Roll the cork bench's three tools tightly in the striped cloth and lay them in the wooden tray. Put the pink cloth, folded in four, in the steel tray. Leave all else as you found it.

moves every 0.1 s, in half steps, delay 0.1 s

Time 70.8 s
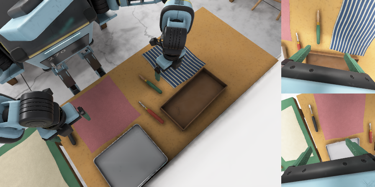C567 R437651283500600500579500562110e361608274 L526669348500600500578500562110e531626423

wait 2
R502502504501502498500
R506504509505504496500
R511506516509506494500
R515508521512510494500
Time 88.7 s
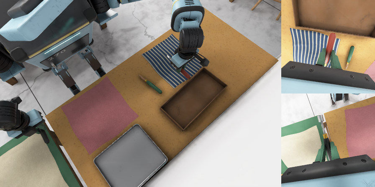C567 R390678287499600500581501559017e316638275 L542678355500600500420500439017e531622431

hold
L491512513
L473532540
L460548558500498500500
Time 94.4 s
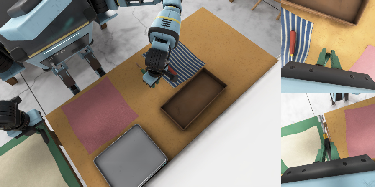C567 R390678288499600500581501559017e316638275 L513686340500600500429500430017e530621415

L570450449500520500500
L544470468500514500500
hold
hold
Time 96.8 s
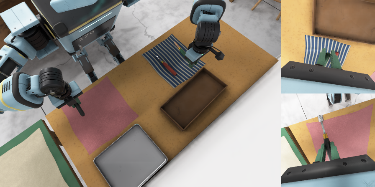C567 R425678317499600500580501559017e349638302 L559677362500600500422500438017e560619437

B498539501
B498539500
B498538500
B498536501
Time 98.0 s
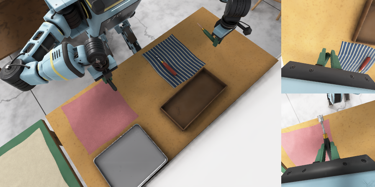C567 R458678345499600499580501560017e383638330 L592678391500600500422500437017e593619467

B499514501
B499510501
B500506500
hold
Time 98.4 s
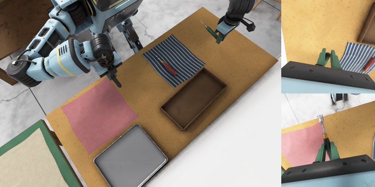C567 R462678349499600499580501560017e388638334 L596678395500600500422500437017e597619471

hold
hold
hold
hold
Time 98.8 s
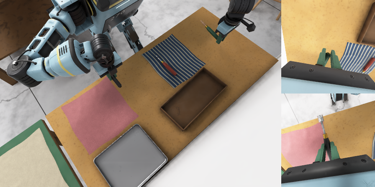C567 R462678348499600500580501560017e388638335 L596678395500600500422500437017e598619471

hold
hold
R541506515
R582514531
R599518538
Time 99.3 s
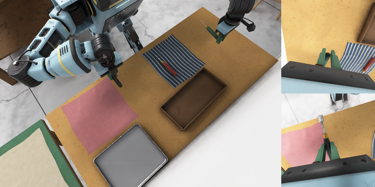C567 R465679350500600500580501560017e392639333 L596677395500600500422500437017e598619471

R597516537
R594516537e608504488
R594516537e605502496
R597516537e606504504
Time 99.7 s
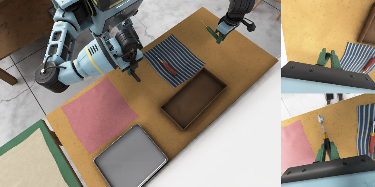C567 R486682358499600500580501560017e417641328 L596677395500600500422500437017e598619471

R597516537
R597516537500502497500
R594516537
R594516537
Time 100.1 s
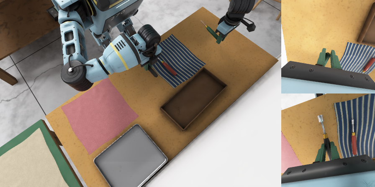C567 R507686366499600500580501560017e440642330 L596678395500600500422500437017e598619471

R595516536
R595518536e591498542
R592520533
R574528527
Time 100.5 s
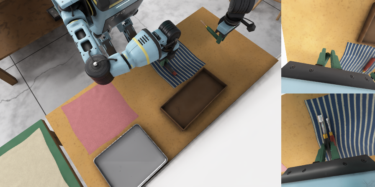C567 R528690374499600500581501559017e460643338 L596678395500600500422500437017e598619471

R550538517
R522540504
R501532496501500498510
R494518495
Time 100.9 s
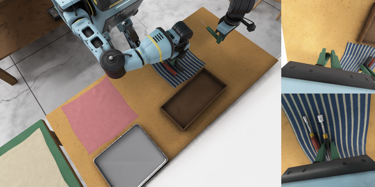C567 R539697378500600500581500559017e470647344 L596678395500600500422500437017e598619471

R498504499
hold
hold
hold
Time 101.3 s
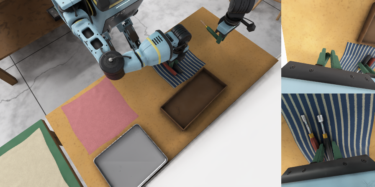C567 R539699378500600501581500559027e469648344 L596677395500600500422500437017e598619471

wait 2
R494462498
R483430493
R451434479e460464470
R419460468499500502504e432478457
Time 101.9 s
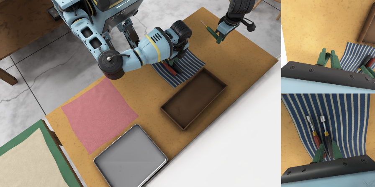C567 R537691377500600501581499559027e468645343 L596678395500600500422500437017e598619471

R404474459e413488453
R400478456500500500503e405492457
R398480457e398494462
R399480458502500501500e394494469
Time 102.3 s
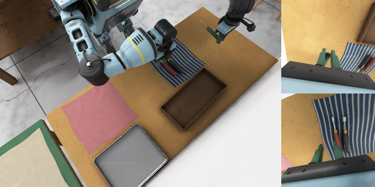C567 R518684369501600500581500559032e450641333 L596678395500600500422500437017e598619471

R399478458
R399478458500500503504
R399480458
R399480458
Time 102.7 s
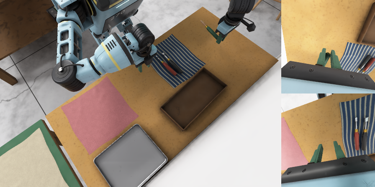C567 R497679360501600500581500559036e427640328 L596678395500600500422500437017e598619471

R400480456
R399478458502500501504
R399478458
R407480461
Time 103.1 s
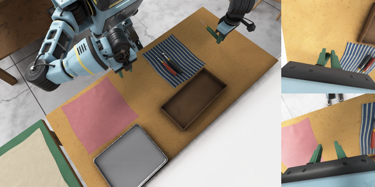C567 R475675351500600500580500559040e403639330 L596678395500600500422500437017e598619472

R442488477
R482496491
R501500498
hold
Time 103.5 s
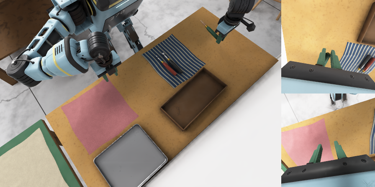C567 R462672345500600500581500559040e388638335 L596677395500600500422500437017e598619471

L491502498
L456510490
L418522479
L400528474e488500459
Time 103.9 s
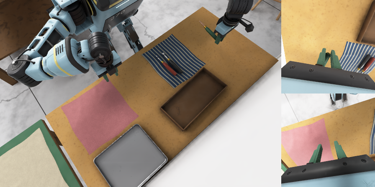C567 R463672345500600500580500559040e389638334 L592678394500600500422500437017e597619470

L397528474e484498454
Re496494502 L398528477e481502449
L398528477e479504445
L397528474500502500500e474502441
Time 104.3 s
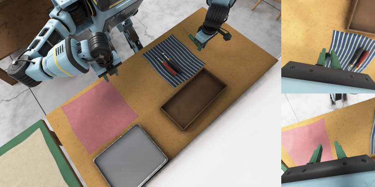C567 R463672345500600500581500559040e389637334 L570685389500600500422500437017e594619461

L399530475e469504437
L417536478e473514445
L439542482e479520457
L462542487e484518468
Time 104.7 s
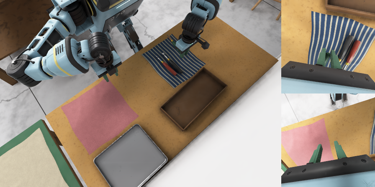C567 R463672345500600500581500559040e389637334 L550691383501600501422501438017e588621448

L482536491499500502510
L495518496499500502509
L502506501500500500500
hold
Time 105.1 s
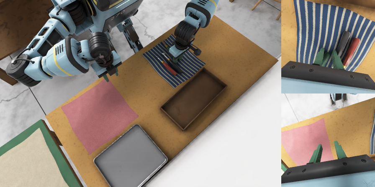C567 R463672345500600500581500559040e389637334 L544699382500600500422500438026e586624443

hold
hold
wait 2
R527506537 L500466497
R555512573 L498436489500500500504
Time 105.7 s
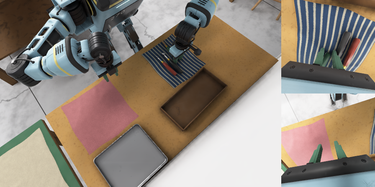C567 R463672346500600500581500559040e389637334 L545698382500600500422500438026e586624443

R571514589500498500500 L497438460
R569514588 L492460430500500500503e460482456
R568516587500498500500e612496483 L488472412
R566514589 L486476408500500500504
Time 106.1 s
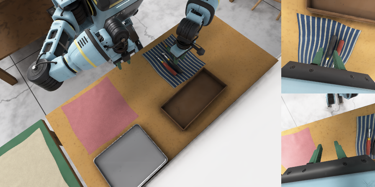C567 R478675365499600500580500560040e408638329 L544686371500600500422500438033e581619439

R568512590501496498500 L488480409
R569514588 L489482407500500500503
R564514582 L489482410
R559512578500498500500 L489484414
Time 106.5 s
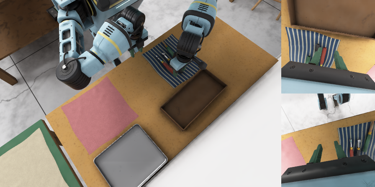C567 R492678384500600500579500562040e435637329 L541682351500600501422500438040e568621425

R541508555 L493488442
R518504523 L497496478
L501500496
hold
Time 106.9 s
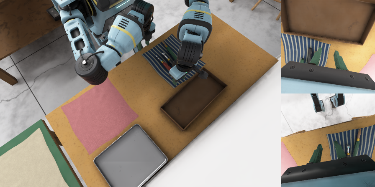C567 R499680393499600500578501562040e451637334 L540680342500600501422500438040e555624416

hold
hold
L502504531500502500500e538486526
L504508565500506500500e571478545
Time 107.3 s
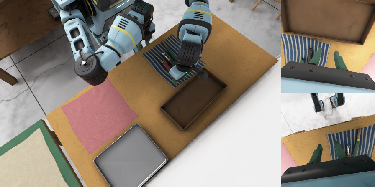C567 R499680393500600500578500562040e451638334 L539680342500600500422500438040e555624417

L506512586500508500496e582478558
L503512594500510500500e577482561
L502514598500510500500e573484569
L502514601502510501500e566488569
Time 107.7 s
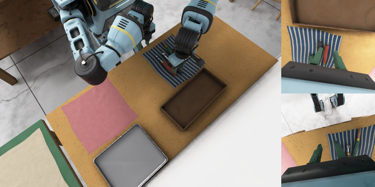C567 R499680393500600500578500562040e450637334 L540682360501600500418500443036e571620428

L505514601502510501497e557492564
L502514598502510501500e551492565
L496526589502508501500e541498555
L488536571
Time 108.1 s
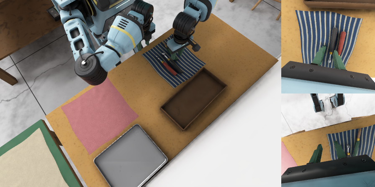C567 R499680393500600500578500562040e450638334 L541686382500600500414500449033e583618442

R500500500 L486546549
L488548526500502500500
L494542511
L498530503
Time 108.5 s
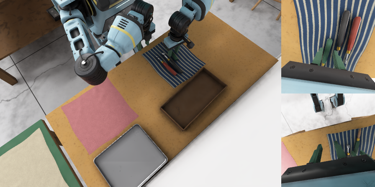C567 R499680393500600500578500562040e451637334 L538695390500600500413500450033e587621446

L499518502
hold
hold
L500500500500500500476
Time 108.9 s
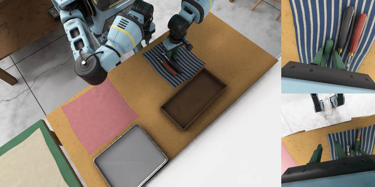C567 R499680393500600500578500562040e451637334 L538699391500600500413500451033e588623446

hold
hold
hold
hold
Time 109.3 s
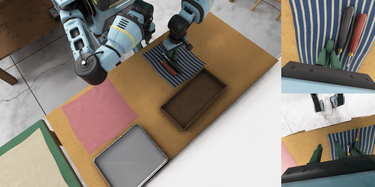C567 R499680393500600500578500562040e451637334 L538699391500600500413500451017e588623446

hold
L507482490500496500500
L514468478500492500500
L525474463500488500500e494486495
L533492452500484500500e489498484
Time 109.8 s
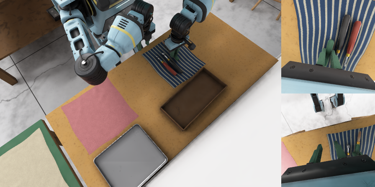C567 R499680393500600500578500562040e451637334 L540694388500600500415500447016e587622446

L532506454500484500500e490508483
L524514461500488500500
L511522476500492500500
L500520490500498500510
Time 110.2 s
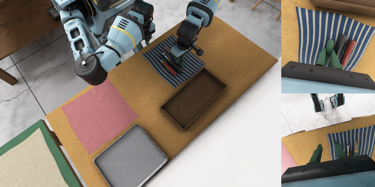C567 R499680393500600500578500562040e451638334 L546696378500600500421500439016e585623443

L497512498
L500504500498500499500
L502500501
hold
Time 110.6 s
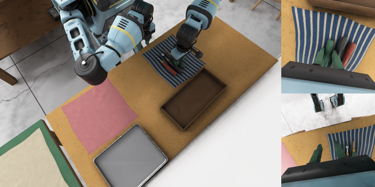C567 R499680393500600500578500562040e451638334 L546698378500600500421500438026e585625441

hold
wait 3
L499462492
L495428479500500500504e486466492
L490432446e465470464
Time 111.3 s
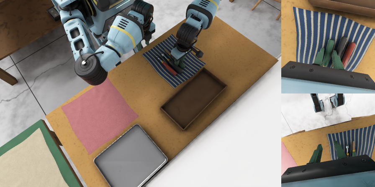C567 R499680393500600500578500562040e451638334 L546696377500600500421500438026e585624441

L484458414500500500508e445488440
L481472394
L481476394500500500505
L482478403500500500500
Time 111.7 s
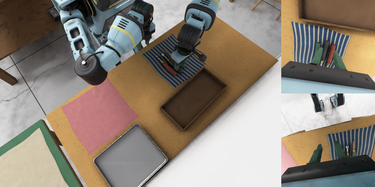C567 R499680393499600500578500562040e451638334 L543684361500600500421500438035e574620431

L484482414
L487486431
L493492462
hold
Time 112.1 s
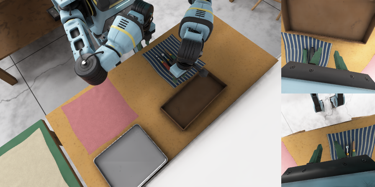C567 R499680393500600500578500562040e451637334 L540680343500600501421500438040e556624418

hold
hold
R506542502501506498500 L489542512501504498500e510508503
R513584502502510497500 L479580522502508497500
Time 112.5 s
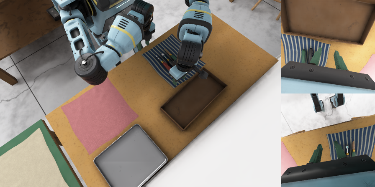C567 R499680393500600500578500562040e451637334 L540680341500600500421500438040e555624417

R510592503502508497500e494550501 L481590519502508497500
R506572502 L490574510501506498500
R502548501 L494550505
R500528500 L498528503
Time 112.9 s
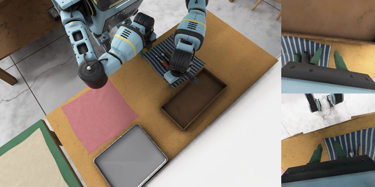C567 R501696394501600502582498558040e450647334 L536696345502600502418503442040e557631417

R500512500 L500512500
hold
hold
R502506501500500500491 L503506502500500500490
